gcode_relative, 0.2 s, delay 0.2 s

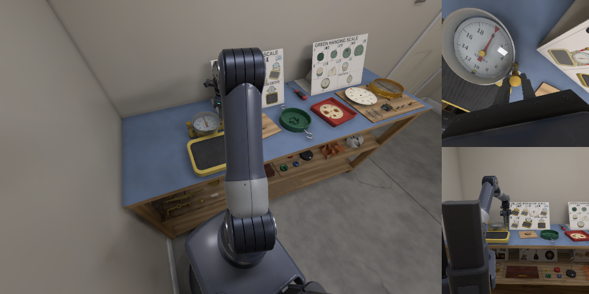R 561 -221 106, -1 0 -100, 67 -74 -1, 25. Base. Camera 6 114 675, 53 -31 -79, -51 -86 0

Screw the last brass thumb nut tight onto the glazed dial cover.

G91 G1 X0.0 Y0.0 Z0.0 A-0.2 B-0.2 C-22.0 S38.8
